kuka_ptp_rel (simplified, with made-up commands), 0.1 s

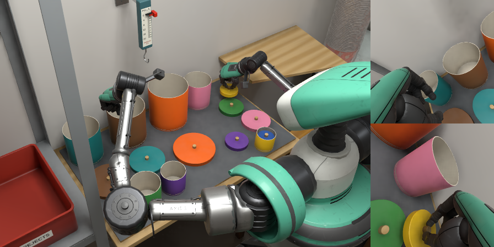R joints 42 27 -19 82 32 -71 -25, 639 -279 82, 18 -29 -94, 85 53 0, 2, tips 15 33 125, 17 57 126, 7 44 66, -10 41 58, -21 39 53. L joints 89 63 -64 103 70 -82 37, 541 277 283, 0 -1 -100, -100 1 0, 11, tips 15 -28 124, 15 -65 125, 6 -43 75, -10 -40 66, -21 -39 60. Torso joints 314. Base. Camera -295 696 1111, 57 -46 -68, -61 -79 3

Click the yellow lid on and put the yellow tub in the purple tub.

R: PTP_REL {A1 -2.71, A2 1.99, A3 1.19, A4 4.76, A5 3.37, A6 -1.36, A7 -2.12}
R: GRIP(0.1)
R: SET_thumb({thumb_x 0.1, thumb_y 1.9, thumb_z -0.5})
R: SET_index({index_x 0.2, index_y -1.1, index_z -0.6})
L: GRIP(11.4)
